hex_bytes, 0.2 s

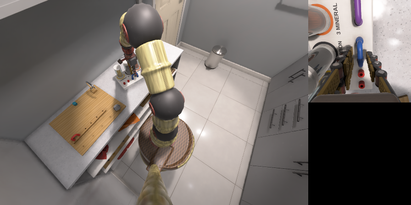R -168 696 627, 0 100 0, 61 0 -79, 28. Base. Camera 795, 0 89 45, 100 0 0

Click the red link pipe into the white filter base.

7D98176F4800800800BE1800800800
